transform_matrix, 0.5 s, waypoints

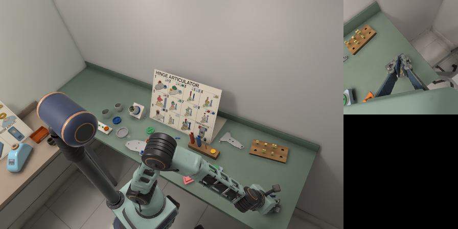R 407 -388 103, 59 -11 -80, -20 -98 -1, 5. Base. Camera -72 -551 1191, 36 58 -73, 72 -67 -18
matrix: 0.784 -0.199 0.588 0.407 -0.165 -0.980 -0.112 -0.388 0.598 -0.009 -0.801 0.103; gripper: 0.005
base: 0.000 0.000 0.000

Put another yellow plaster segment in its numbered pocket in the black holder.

matrix: 0.780 -0.198 0.593 0.403 -0.156 -0.980 -0.122 -0.388 0.606 0.003 -0.796 0.095; gripper: 0.000
